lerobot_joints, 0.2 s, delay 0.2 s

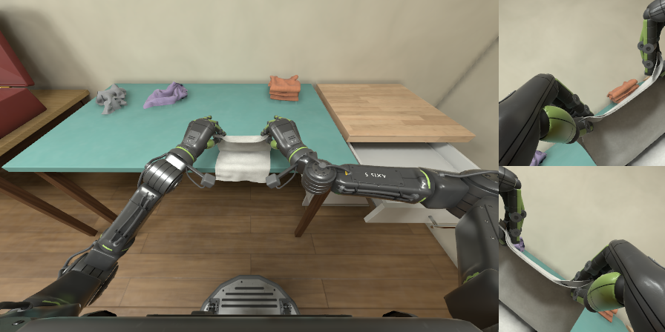R joints 75 47 -92 125 -22 -54 97, 531 -51 921, 74 34 -58, 52 25 82, 0, tips 16 38 125, 21 50 126, 4 49 126, -13 47 121, -28 90 109. L joints 23 31 -27 126 7 -41 31, 532 93 920, 74 -33 -58, -53 24 -82, 0, tips 15 -38 125, 23 -51 126, 4 -50 127, -12 -47 122, -28 -90 109. Torso joints 281. Base. Head 0 48. Camera 100 0 1249, 67 0 -74, 0 -100 0
{"right_j1.pos": 75.1, "right_j2.pos": 47.3, "right_j3.pos": -92.3, "right_j4.pos": 125.4, "right_j5.pos": -21.9, "right_j6.pos": -54.5, "right_j7.pos": 97.0, "right_grip.pos": 0, "right_thumb_x.pos": 15.6, "right_thumb_y.pos": 37.6, "right_thumb_z.pos": 124.7, "right_index_x.pos": 21.4, "right_index_y.pos": 50.2, "right_index_z.pos": 125.6, "right_middle_x.pos": 4.4, "right_middle_y.pos": 49.0, "right_middle_z.pos": 126.4, "right_ring_x.pos": -12.5, "right_ring_y.pos": 46.6, "right_ring_z.pos": 121.4, "right_little_x.pos": -28.0, "right_little_y.pos": 90.3, "right_little_z.pos": 108.9, "left_j1.pos": 22.7, "left_j2.pos": 30.6, "left_j3.pos": -26.7, "left_j4.pos": 126.4, "left_j5.pos": 7.3, "left_j6.pos": -40.5, "left_j7.pos": 30.9, "left_grip.pos": 0, "left_thumb_x.pos": 15.4, "left_thumb_y.pos": -38.3, "left_thumb_z.pos": 125.4, "left_index_x.pos": 23.0, "left_index_y.pos": -50.5, "left_index_z.pos": 125.8, "left_middle_x.pos": 4.1, "left_middle_y.pos": -49.5, "left_middle_z.pos": 126.7, "left_ring_x.pos": -12.3, "left_ring_y.pos": -46.6, "left_ring_z.pos": 122.0, "left_little_x.pos": -28.0, "left_little_y.pos": -90.3, "left_little_z.pos": 108.9, "t1.pos": 281.4, "forward.pos": 0.0, "left.pos": 0.0, "turn_left.pos": 0.0, "pan.pos": 0.1, "tilt.pos": 47.9}

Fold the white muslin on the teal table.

{"right_j1.pos": 64.2, "right_j2.pos": 47.6, "right_j3.pos": -94.1, "right_j4.pos": 125.5, "right_j5.pos": -45.5, "right_j6.pos": -58.6, "right_j7.pos": 106.2, "right_grip.pos": 0, "right_thumb_x.pos": 17.1, "right_thumb_y.pos": 56.8, "right_thumb_z.pos": 117.6, "right_index_x.pos": 19.8, "right_index_y.pos": 37.7, "right_index_z.pos": 120.5, "right_middle_x.pos": 4.8, "right_middle_y.pos": 41.7, "right_middle_z.pos": 122.5, "right_ring_x.pos": -12.6, "right_ring_y.pos": 47.4, "right_ring_z.pos": 121.2, "right_little_x.pos": -27.5, "right_little_y.pos": 90.4, "right_little_z.pos": 109.0, "left_j1.pos": 7.8, "left_j2.pos": 26.1, "left_j3.pos": -22.6, "left_j4.pos": 126.3, "left_j5.pos": -4.2, "left_j6.pos": -22.9, "left_j7.pos": 31.1, "left_grip.pos": 0, "left_thumb_x.pos": 16.5, "left_thumb_y.pos": -60.0, "left_thumb_z.pos": 117.3, "left_index_x.pos": 20.1, "left_index_y.pos": -38.0, "left_index_z.pos": 120.5, "left_middle_x.pos": 4.8, "left_middle_y.pos": -42.1, "left_middle_z.pos": 122.5, "left_ring_x.pos": -12.3, "left_ring_y.pos": -47.4, "left_ring_z.pos": 122.0, "left_little_x.pos": -27.4, "left_little_y.pos": -90.2, "left_little_z.pos": 108.9, "t1.pos": 282.8, "forward.pos": 0.0, "left.pos": 0.1, "turn_left.pos": 0.0, "pan.pos": 0.1, "tilt.pos": 47.9}
